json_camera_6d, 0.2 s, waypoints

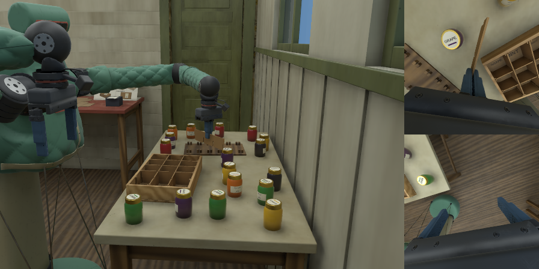R -313 16 757, -1 97 26, -14 26 -96, 110. L 28 4 1476, -1 97 26, -79 16 -60, 2. Base. Camera 526, 0 -97 -26
{"right": {"position": [-0.313, 0.016, 0.757], "rotation": [0.991, 0.043, -0.129, -0.136, 0.258, -0.956], "gripper": 0.110}, "left": {"position": [0.028, 0.004, 1.476], "rotation": [0.617, 0.208, -0.759, -0.787, 0.156, -0.597], "gripper": 0.002}, "base": [0.000, 0.000, 0.000]}

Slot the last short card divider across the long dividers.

{"right": {"position": [-0.314, 0.016, 0.757], "rotation": [0.991, 0.041, -0.130, -0.136, 0.257, -0.957], "gripper": 0.110}, "left": {"position": [0.000, 0.015, 1.433], "rotation": [0.714, 0.180, -0.677, -0.700, 0.185, -0.690], "gripper": 0.000}, "base": [0.000, 0.000, 0.000]}
